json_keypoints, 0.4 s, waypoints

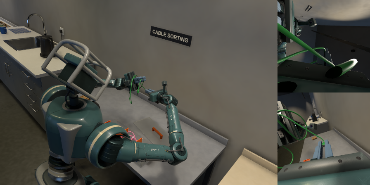R 545 27 315, 19 97 -17, 98 -19 0, 9. L 459 0 434, 9 -87 48, -4 48 88, 2. Base. Camera -323 -706 917, 64 60 -48, 71 -70 7
{"right": {"points": [522.0, -89.0, 335.5, 530.2, 29.9, 315.4, 559.0, 24.4, 315.5]}, "left": {"points": [447.8, 104.9, 375.6, 458.3, 5.7, 443.1, 459.3, -4.8, 424.1]}, "base": [0.0, 0.0, 0.000]}

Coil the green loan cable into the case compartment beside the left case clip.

{"right": {"points": [521.5, -94.6, 221.1, 533.4, 24.3, 206.1, 553.2, 20.6, 206.2]}, "left": {"points": [447.8, 104.8, 397.1, 458.4, 5.1, 463.7, 459.4, -4.5, 446.2]}, "base": [0.1, 0.1, 0.000]}
